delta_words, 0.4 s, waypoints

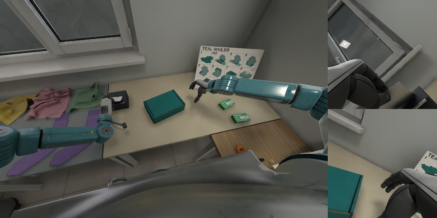R 179 492 446, -29 95 4, -12 -8 99, 84, tips 15 -3 125, 22 97 125, 4 96 125. L -303 505 399, -17 61 77, 13 79 -60, 0, tips 15 -40 123, 20 -50 125, 5 -52 124. Base. Head -13 56. Camera 644, 0 83 56, 100 0 0

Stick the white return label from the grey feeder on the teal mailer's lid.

R right 0 open 1t500500500i500500500m500500500 L right 3 up 52 near 13 tipaway 0t502489496i500511496m500504498 B500500500
